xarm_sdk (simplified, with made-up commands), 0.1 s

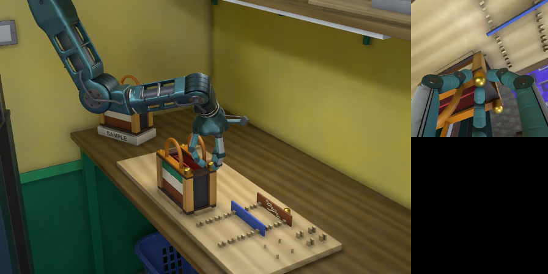R 499 -82 163, 0 -1 -100, -58 -82 1, 26, tips 0 -22 153, 19 11 153, -18 11 152. Base. Camera 332 -1420 813, 10 91 -39, 99 -12 -1
arm.set_servo_cartesian([498.9, -81.9, 162.8, 179.6, 0.0, -35.4])
arm.set_gripper_position(152)
arm.move_thumb(0.0, -22.0, 152.7)
arm.move_index(18.5, 10.7, 152.8)
arm.move_middle(-18.4, 10.6, 152.1)
base.move(0.0, 0.0, 0.0)

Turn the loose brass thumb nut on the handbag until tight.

arm.set_servo_cartesian([499.6, -81.9, 162.8, 179.7, 0.0, -16.4])
arm.set_gripper_position(144)
arm.move_thumb(0.0, -20.5, 152.7)
arm.move_index(16.9, 9.8, 152.8)
arm.move_middle(-18.3, 10.4, 152.1)
